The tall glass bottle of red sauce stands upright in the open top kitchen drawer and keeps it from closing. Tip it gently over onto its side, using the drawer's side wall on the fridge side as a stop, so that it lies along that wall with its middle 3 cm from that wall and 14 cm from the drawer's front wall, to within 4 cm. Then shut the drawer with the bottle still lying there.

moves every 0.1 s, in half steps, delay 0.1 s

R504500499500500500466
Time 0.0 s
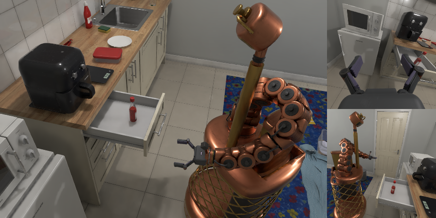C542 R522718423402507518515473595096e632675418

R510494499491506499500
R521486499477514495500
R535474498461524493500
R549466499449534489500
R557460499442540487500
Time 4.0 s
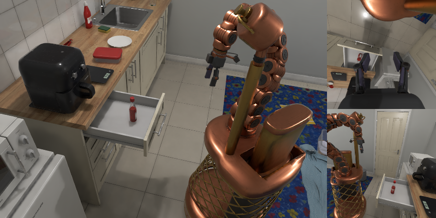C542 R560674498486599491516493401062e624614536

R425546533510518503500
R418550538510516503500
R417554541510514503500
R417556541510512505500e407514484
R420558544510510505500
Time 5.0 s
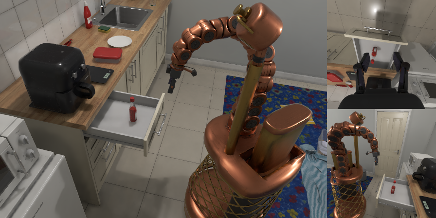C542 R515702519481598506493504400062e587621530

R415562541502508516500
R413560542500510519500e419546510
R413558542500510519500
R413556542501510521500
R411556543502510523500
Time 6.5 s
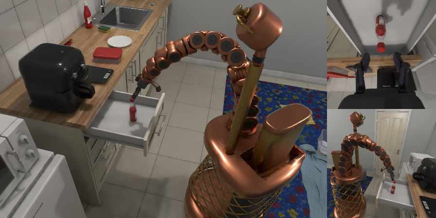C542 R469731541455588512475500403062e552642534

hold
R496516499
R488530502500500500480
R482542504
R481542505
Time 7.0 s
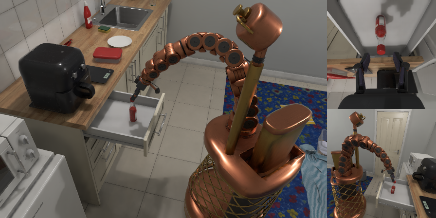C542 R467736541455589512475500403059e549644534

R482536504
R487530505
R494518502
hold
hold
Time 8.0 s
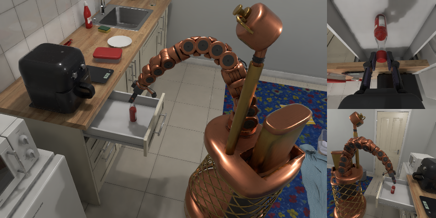C542 R463743542455588512474500403027e543650534

hold
hold
hold
hold
hold
R506500498
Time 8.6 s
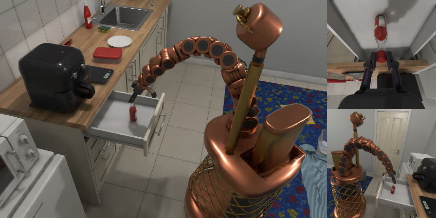C542 R463743542455588512474500403026e543650534

hold
hold
hold
R510498480500498500500e488510491
R516496456500496500500
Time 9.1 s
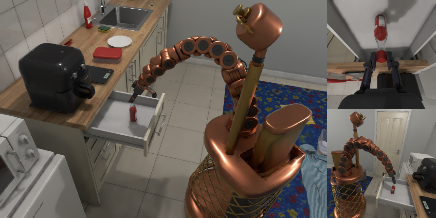C542 R464743542455588512474500403026e543650534

R522496432498492501500
R526500418498486501500
R529496409496480501500
R529496409496476501500
R530498406496476501500
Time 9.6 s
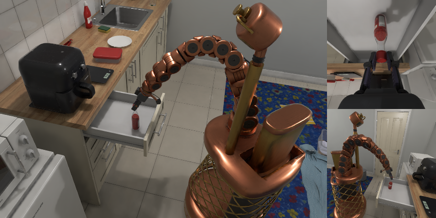C542 R470743523453588506485499401026e546645525

R526496408496476501500
R526498414496480501500
R526500425496484501500
R520498442498490501500
R512496457498494501500
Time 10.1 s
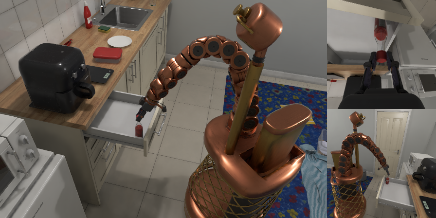C542 R477743502452588497502497400026e549643515

R507500468
R507504478
R506504487
hold
hold
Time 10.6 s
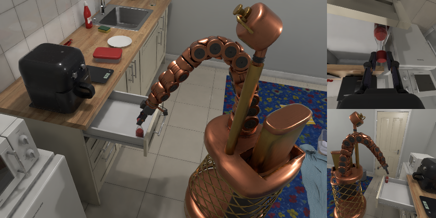C542 R478743496452588497503498400026e549642509

hold
R495500498496498495507e476524539
R485500501494498489500
R476498509493500486500
R472500512491502482500
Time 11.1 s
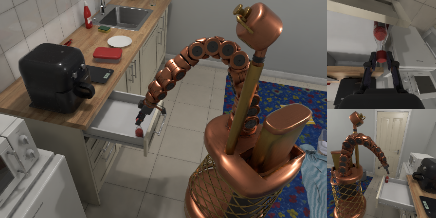C542 R475743497457590494504495400027e548644514

R469504513491502480500
R465508515491502480500
R453512517491506486500
R438518522488510491500e425542468
R430526523489512500500e421546465
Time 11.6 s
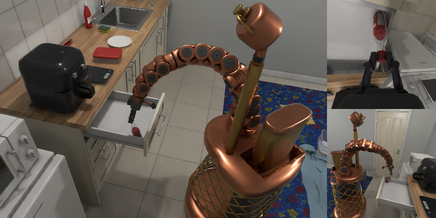C542 R464744501472595486500486401027e538654520

R428534519489514506500e430562470
R434540517493518509500e437572467
R435548521495520510500e441576466
R441552519498520511500
R448560514501520510500
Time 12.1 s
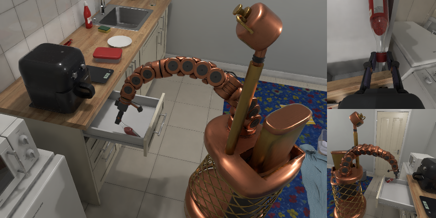C542 R445754507467593483486478403027e524666515

R454560514503520509500
R464562511503518508500
R473556508503514508500
R479552507503512508500
R486544507502510506500
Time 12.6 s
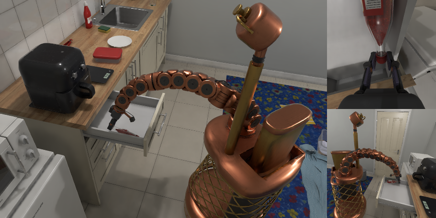C542 R434770510459591490474479406027e516681508

R489540506503510503500
R493534505503508501500
R497528503501506502500e476546481
R499524504e483546483
R501522504500504500500e481538488
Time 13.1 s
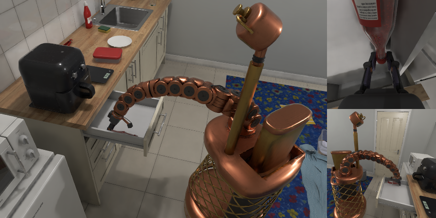C542 R431779511457590494469479407027e512690505

R502514499e481528490
R504504501
hold
hold
hold
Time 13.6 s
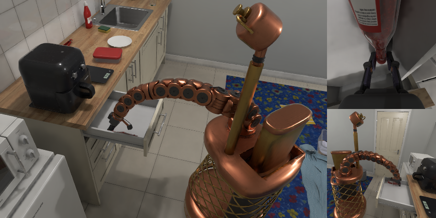C542 R431782511457590494468479408027e511693505

hold
hold
R504498505
hold
hold
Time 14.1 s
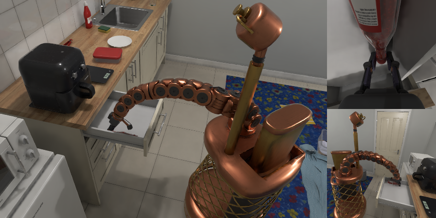C542 R431782511457590494468479408027e511693505

hold
R503498503503500501510
R503498503503500501508
hold
hold
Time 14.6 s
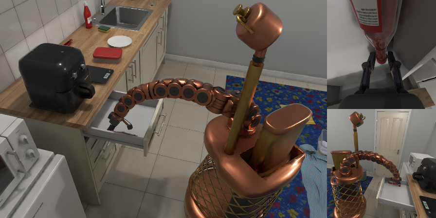C542 R431782511457590495468479408035e512693505

hold
hold
R513476502
R527452503
R539430507
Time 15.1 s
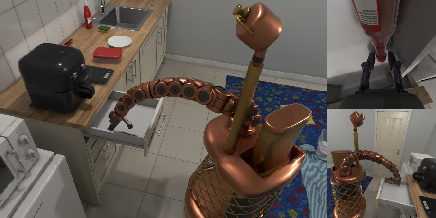C542 R432779511456590495468479407035e513691505

R545420512501502497500
R553424513e536454512
R559438511502500495500e535460515
R561448510502498495500e530456532
R562456512504498494500e520446544
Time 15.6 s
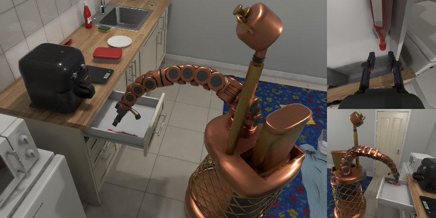C542 R444761512458591495468480407035e526676511

R570464517504500492500e519448546
R579472518503498490500
R592478518503496490500
R607486519505496490500
R614490521506496487500
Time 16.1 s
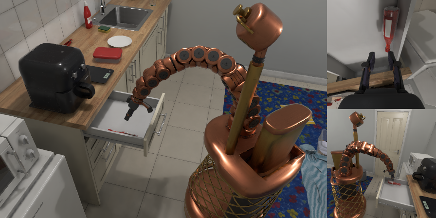C542 R463752515462593498470485406035e537661526

R614492521506496487500e548480534
R609492520504496488500e548482532
R611494520504496488500e546482526
R611496520506496487500e546484522
R610496518504496488500
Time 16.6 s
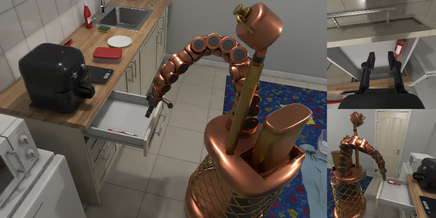C542 R492750520471596502473493404035e555651536

R606512517504496488500
R600532517505496490500
R577562513503496490500
R551586511502498493500e448536485
R524592506501498496500e423546470
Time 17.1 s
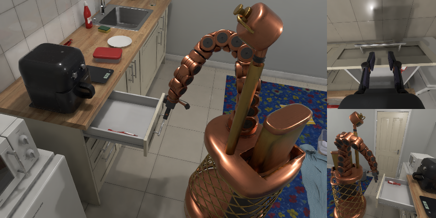C542 R516759524478597505475499403035e566647537

R510586503e414548456
R504578499e416550449
R503564497500500500500
R505548496
R504524499
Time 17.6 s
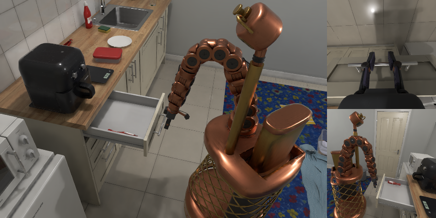C542 R517779525480598505476501403035e547657521

R506510498
hold
hold
hold
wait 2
R504506494
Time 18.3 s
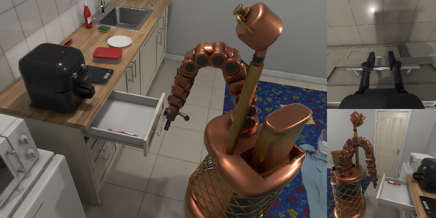C542 R518781525480598505476500403035e544659514

hold
hold
hold
R489504500
R474504503
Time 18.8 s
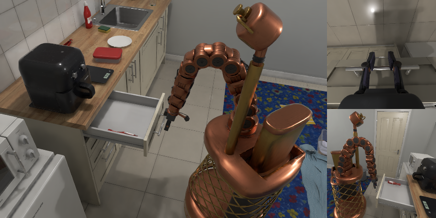C542 R518781525480598505476500403035e543660513

R460504508499500504500
R451502511501500510500
R427502516505500515500
R411502519504500518500
R406502521504500518500
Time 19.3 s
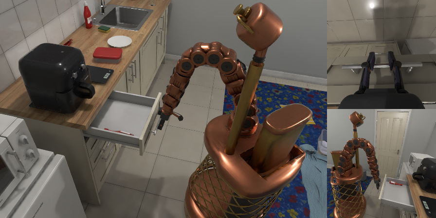C542 R505782528475597506476500403035e539662519

R400502523505500519500
R397502522505500519500
R399504519504500518500
R399502519504500518500
R399500521504500518500
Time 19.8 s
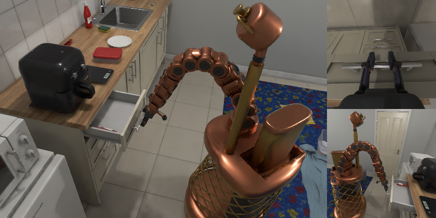C542 R478783534461592510476500403035e529669520

R409498520503498514500
R422498520502500512500
R425500521503500509500
R423502523503502509500
R435502521503500508500
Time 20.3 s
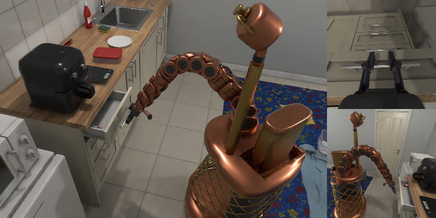C542 R454782539451587511477499403034e523678531

R437500519505500507500
R430498517
R427498516503502508500
R434496511
R444496510
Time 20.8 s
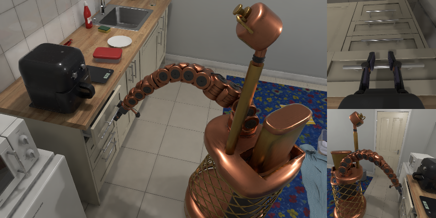C542 R435783546448584513476500403035e514688528

R451496507501500504500
R463496505
R472496504
R477496506
R487498505501500502500
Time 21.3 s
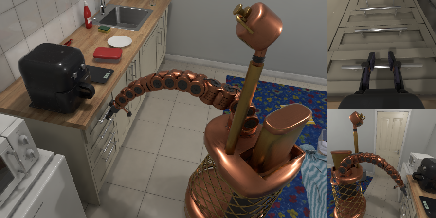C542 R423783548446583514476500403034e507695525

hold
hold
hold
R504500501
R504500501500500500540
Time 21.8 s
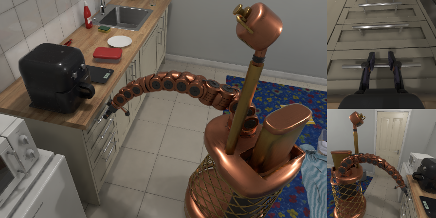C542 R421783548446583514476500403035e506696525

R520498497499500498540
R540496494499500496540
R564486488499500492540
R579474484499502490540
R589464481498502488540
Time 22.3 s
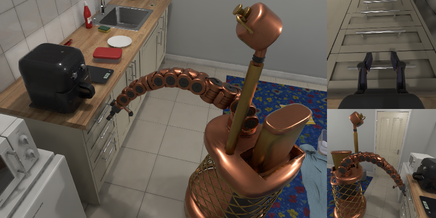C542 R428782546448584513476500403053e510690526

R587458482498500488534
R570462488499500490500
R550470493499500492500
R528484494
hold
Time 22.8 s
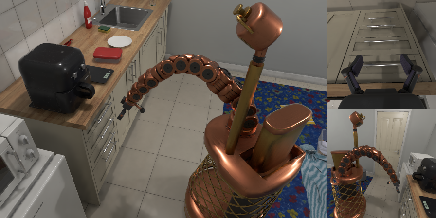C542 R447773542455588511476500403096e521673529

R504500499
hold
hold
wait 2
R502496499
hold
